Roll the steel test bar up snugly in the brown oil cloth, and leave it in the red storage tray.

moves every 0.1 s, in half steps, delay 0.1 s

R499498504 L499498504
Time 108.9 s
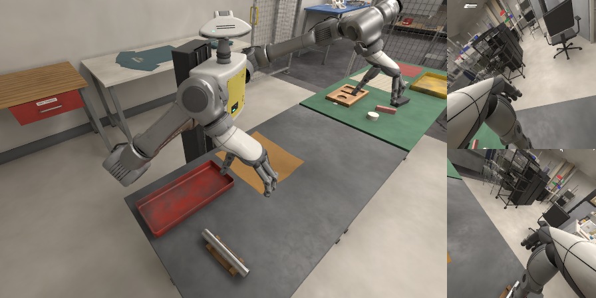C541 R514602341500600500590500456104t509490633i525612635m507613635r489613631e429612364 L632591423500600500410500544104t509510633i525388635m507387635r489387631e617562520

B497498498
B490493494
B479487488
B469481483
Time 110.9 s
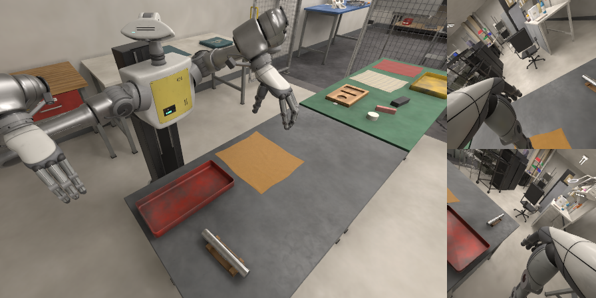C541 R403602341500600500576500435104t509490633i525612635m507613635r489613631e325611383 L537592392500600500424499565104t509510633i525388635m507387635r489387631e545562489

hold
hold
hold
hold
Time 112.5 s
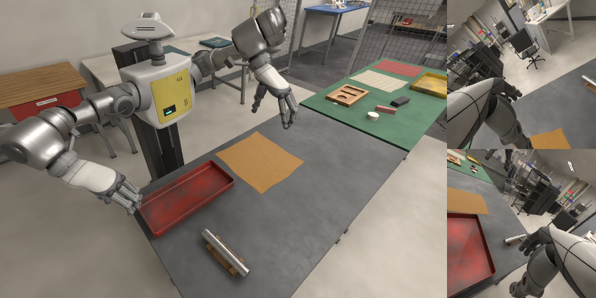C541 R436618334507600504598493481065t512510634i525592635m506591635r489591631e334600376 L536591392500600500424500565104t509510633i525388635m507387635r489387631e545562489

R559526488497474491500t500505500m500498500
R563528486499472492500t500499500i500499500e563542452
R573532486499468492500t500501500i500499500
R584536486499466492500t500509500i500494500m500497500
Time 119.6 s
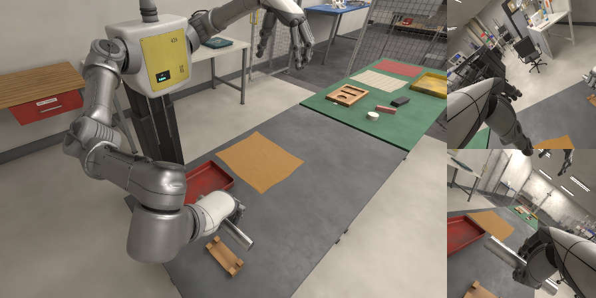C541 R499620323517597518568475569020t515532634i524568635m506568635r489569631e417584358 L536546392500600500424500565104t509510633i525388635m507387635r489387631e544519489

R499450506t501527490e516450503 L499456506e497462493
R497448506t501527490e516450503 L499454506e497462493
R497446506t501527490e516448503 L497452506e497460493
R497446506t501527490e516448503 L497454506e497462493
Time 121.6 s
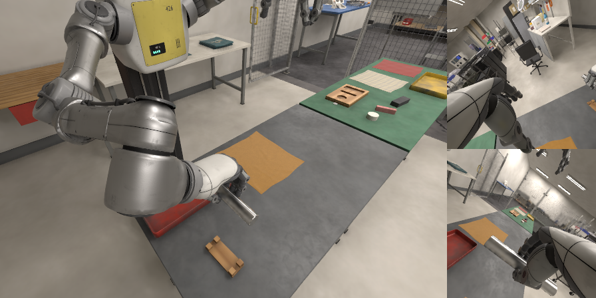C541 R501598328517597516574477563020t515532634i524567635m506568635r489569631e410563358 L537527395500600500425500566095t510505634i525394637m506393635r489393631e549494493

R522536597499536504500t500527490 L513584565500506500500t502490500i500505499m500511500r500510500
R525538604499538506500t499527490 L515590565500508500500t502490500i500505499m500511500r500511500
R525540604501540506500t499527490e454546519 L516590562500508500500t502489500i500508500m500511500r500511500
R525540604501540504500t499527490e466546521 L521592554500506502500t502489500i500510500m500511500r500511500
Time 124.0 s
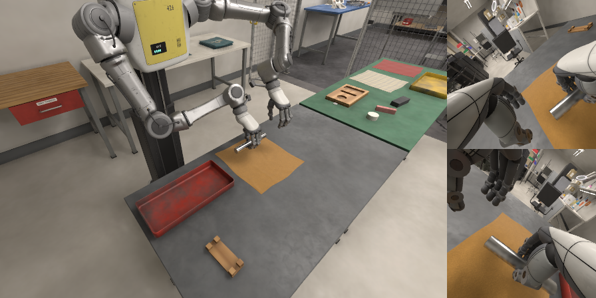C541 R531658443500600499563499422020t515532634i525567635m506568635r489569632e433624432 L560643463501600499447501585053t513483634i525415635m506414635r489413631e566551558

Rt498527490i498487495e502498500 L475558577500506500500
R496492499t498527490 L479548565500506500500
Rt498527491 L485536552
Rt498526491 L491520529
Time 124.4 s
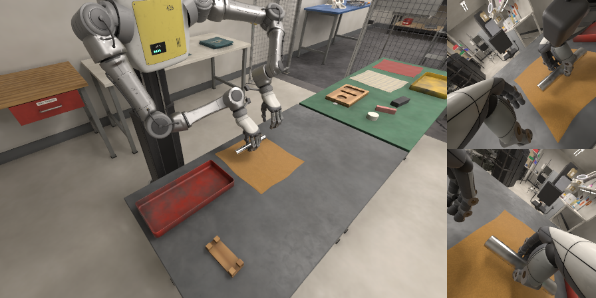C541 R531661443500600499563500423020t515532634i525567635m506568635r489569632e432624434 L555655478500600499451502587053t513483634i525415635m506414635r489413631e562555570

Rt498527491
Rt498526491
R498492498500502500500t498527491
R498492500t498527490
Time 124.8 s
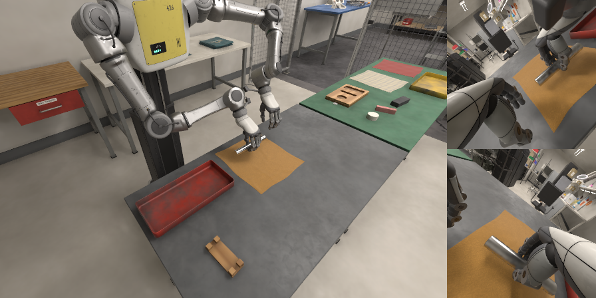C541 R531661443500600500563500423020t515532634i525567635m506568635r489569632e432625433 L555656480500600499451501587053t513483634i525415635m506414635r489413631e561556573

Rt498527490
Rt498526490
Rt497526490
R496492497t497526490 L494496499
Rt497526491 L492494499
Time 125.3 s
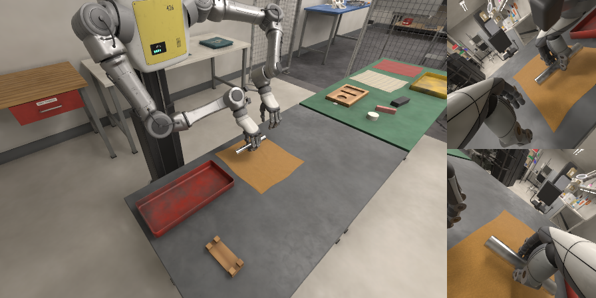C541 R531661443500600499563500422020t515532634i525568635m506568635r489569632e432624434 L555656480500600499451501587053t513483634i525415635m506414635r489413631e561556573

Rt497526491
Rt497526491
Rt497526491
Rt497526490i499487496
R496502499t497526490 Lt500497500i500504500m500503500r500504500
R494518499t497526490 Lt501495500i500505500m500505500r500505500
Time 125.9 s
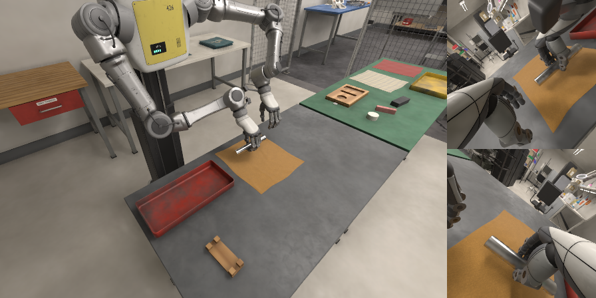C541 R531661443500600500563500422020t515532634i525567635m506568635r489569632e432624434 L554656480500600499451501587053t513483634i525415635m506414635r489413631e561556573

R494526499t497526490 Li500505500r500505500
R494526499t497526490 Lt501496500i500504500m500505500r500504500
R496522499t498514496i499493498m500496498r500498500 Lt500497500m500501500
Rt500500501i500499500m500499500r500499500 Lt501488498i500507498m500503499
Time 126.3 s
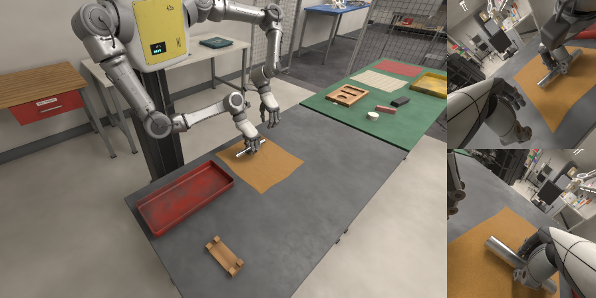C541 R531667442500600500563500422020t516532634i525568635m506568635r489569632e431625434 L554656480500600499451501587043t514479634i525420635m506419635r489419631e561556573

Rt500499500i500501500m500501500r500501500 Lt500499500i501500500m500501500
R496500499i500501500m500501500 Lt500496500i500503500m500502500
Rt500500499i500501499r500501500 Lt499506501i500497501m500500501
Rt500500499i500501500m500502500r500502500
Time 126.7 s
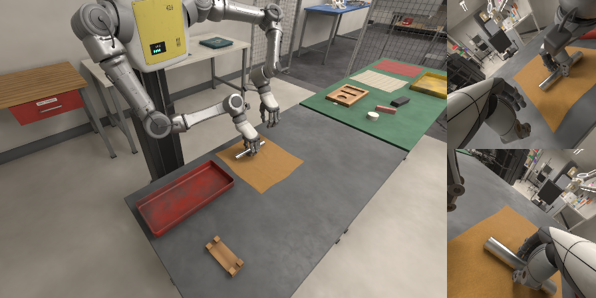C541 R531668442500600500563500422024t515529634i525569635m506569635r489570632e431625434 L554656480500600499451501587035t515474633i525423635m506422635r489420631e561556572

Rt499496500i500506500m500506500r500506500
Rt499494500i500509500m500509500r500507500
Rt499494500i499509500m500509500
Rt499495500i499507500m500507500
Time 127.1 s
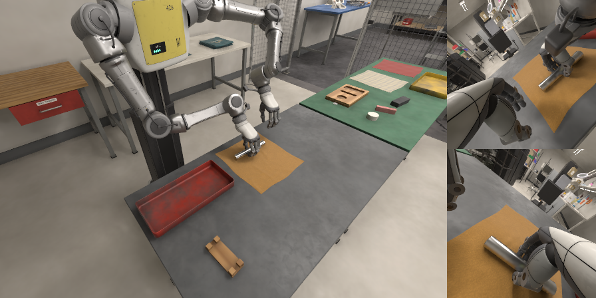C541 R531668442500600499563500422033t515526634i525575635m506575635r489576632e431625434 L554656480500600499451501587040t514477634i525422635m506421636r489420631e561556572

hold
Rt500499500i500503500r500499499
Rt500507500i500497500m500498500r500496499
Rt501516497i500491499m500495499
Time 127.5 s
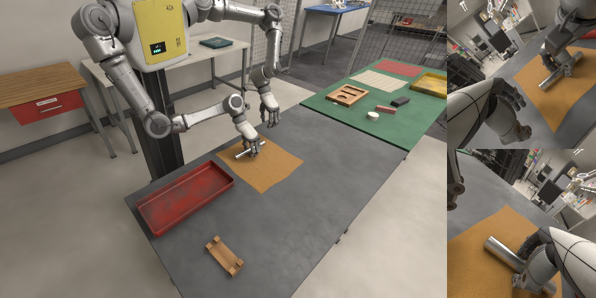C541 R531668442500600499563500422039t514525634i524579635m506580635r489576631e431625434 L554656480500600499451501587040t514477634i525422635m506421636r489420631e561556572

Rt502524494i499486498m500492499
Rt502521494m500493499r500498500
R498482500t500513496i499492498m500496499r500499500
R498454500t499503499i500497499m500501500r500502500e510494489
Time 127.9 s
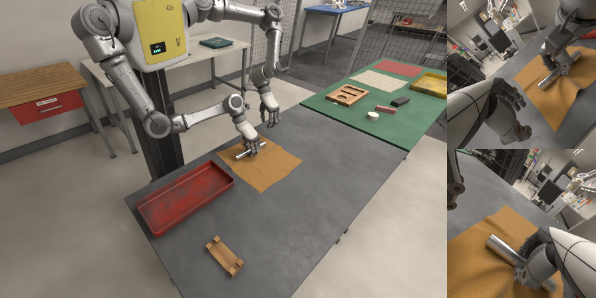C541 R531668442500600499563500422023t516535632i524574635m506574634r489574631e431625434 L554656480500600499451501587040t514477634i525422635m506421636r489420631e561556572

R480438497500496498500t498492501i500502500m500503500r500504500 L490500496
R445448491500492500500t498486502i501505501m500505501r500505500 L480502488
R413472485500488500500 L469504481
R398490481500484500500 L466504474
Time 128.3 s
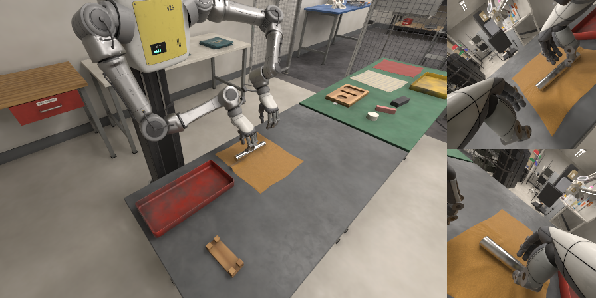C541 R524658441501600499566499425034t515527633i525577635m506578635r489578631e427626431 L552657479500600499451501587040t514477634i525422635m506421636r489420631e561557572

R398504481500484500500e402512455 L467508476
R403512484500484500500e406506456 L473512479
R425522487500486500500 L478524484
R453538492 L484538489
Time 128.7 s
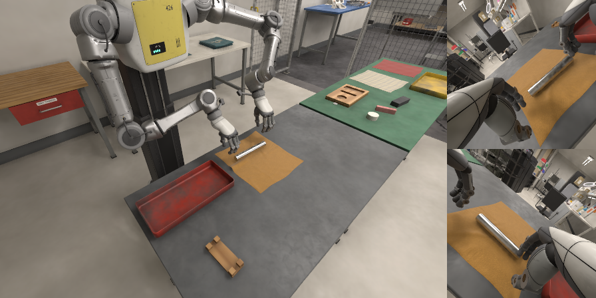C541 R504659437502600499574498433040t514523634i525578635m506579635r489579631e407629422 L546659474500600499451501587040t514477634i525422635m506421636r489420631e561563568

R476546496500498502500 L489544494
R490544500 L494542499
R496530501 L498528500
R498512500 L498512502
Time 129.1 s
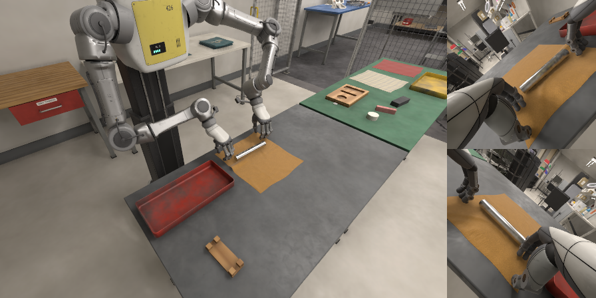C541 R500668436501600499575499434040t514522634i525578635m506579635r489579631e398630421 L545668473500600499451501587040t514478634i525422635m506422635r489420631e559571565

hold
hold
Ri500501500
R498504498t500503500i500496500m500497500r500497500 L498502498t500497501i500503500m500504500r500504500
R500500498t501505500i500495500m500495500r500495500 L499498496t501496500i500505500m500505500r500505500
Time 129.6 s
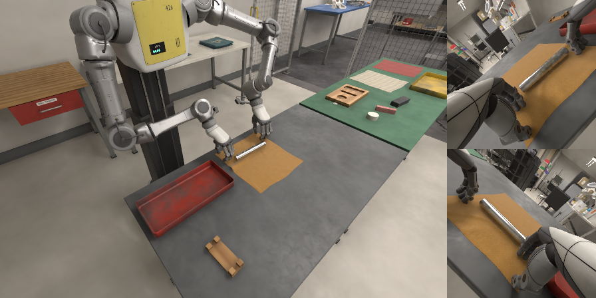C541 R500668436501600499575499434039t514523634i525578635m506578635r489579631e398630421 L545668473500600499451501587039t514478634i525422635m506422635r489421631e559571564

R503498496t501504500 L499498494t501495500i500505500m500505500r500505500
R503498496t501504500i500495500m500495500r500495500 L501498494t501494500i500505500m500505500r500505500
R501498496t500503500i500495500m500495500r500495500 L501498494i500505500m500505500r500505500
R501498496i500495500m500495500 L499498496t501496500i500505500m500505500r500505500
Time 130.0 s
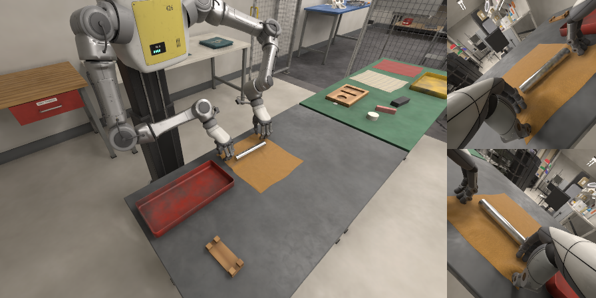C541 R501668436501600499575499434030t515527634i525572636m506573635r489573631e399630421 L545668472500600499451501587028t515473634i525428635m506428635r489427631e559571564

R501498496t500503500i500494500m500495500r500495500 L499498496t501495500i500505500m500505500r500505500
R503498496t501503500i500494500m500495500r500495500 L501498494i500505500m500505500r500505500
R503500496t501503500i500494500m500495500r500495500 L501498494t501496500i500505500m500505500r500505500
R503500494t501504500i500494500m500495500r500495500e508496491 L501498494t501496500i500505500m500505500r500505500
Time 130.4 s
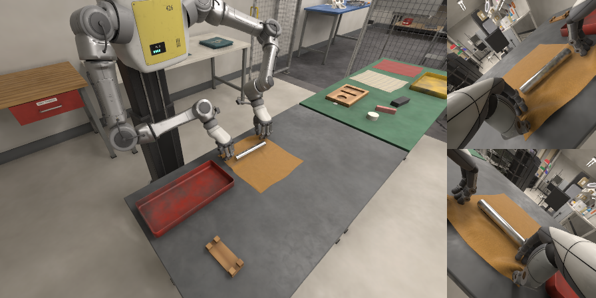C541 R502668435501600499575499434019t515530634i525564636m506566635r489566631e400629421 L546668470500600499451501587016t516467634i525435636m506435636r489434631e559571563

Ri500494500m500495500r500495500e506496491 Lt501495500i500505500m500505500r500505500
R501498496t501504501i500494500m500495500r500495500 L499498496i500505500m500506500r500505500
R501498496t501504501i500493500m500495500r500495500 L499498496t501495500i500506500m500506500r500505500
R501498496t501504500i500493499m500495500r500495500 L501496496t501495500i500506500m500506500r500505500
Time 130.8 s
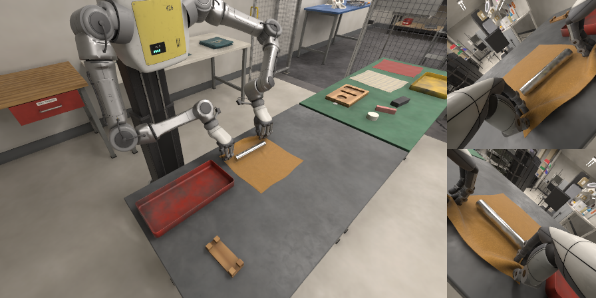C541 R502668434501600499575499434009t516534634i525559636m506560635r489561631e400629420 L546668469500600499451501587006t516463634i525440636m506441636r489440631e559571562

R500498498t501506500i499493499m500495500r500495500 Li500506499m500506499r500505500
Rt501506500m500495500r500495500 Lt501495500i500507498m500506499r500506500
R500488498t501505500m500495500r500495500 L498488498t501494500r500505500
R501470494t501507500m500495500r500496500 L501470494
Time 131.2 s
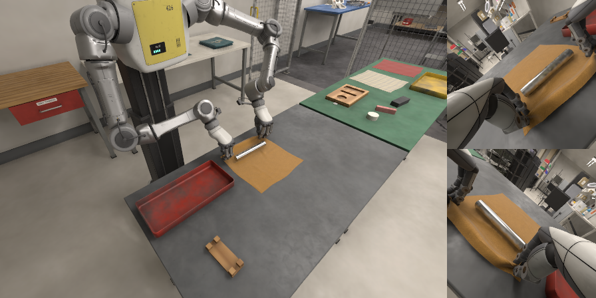C541 R503667434501600499575499434000t516538635i525553635m506554636r489554631e401629419 L547667469500600499451501587000t517460635i526446635m507446636r489447632e560570562

R503460492t501508499 L504458490t501490497i498504499m500504498
R503460492t501511497i499495498m500496498 L503458492t503477491i496512496m499508496
R501470494t503525491i497487495m499492495 L503468494t504466484i494518492m499512494
R501484496t505536483i494481491m499488493 L500484498t505463482i494520490m499513493
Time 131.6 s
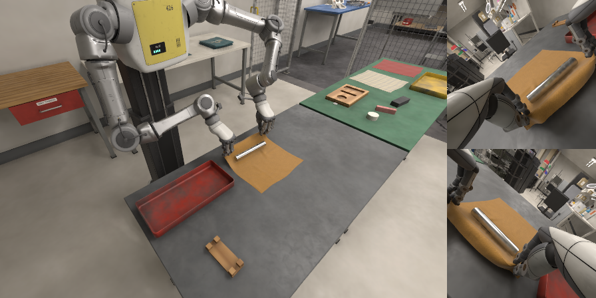C541 R504660432501600499575499434000t517539636i525553635m507553637r489551631e403628419 L548660467500600499451502587000t517459635i526446636m506446636r489448632e561566562

Rt505538482i493481491m499488493 Lt505464482
Rt505538482 Lt505464482
Rt505537482 Lt505465482
Rt505537482 Lt504465483
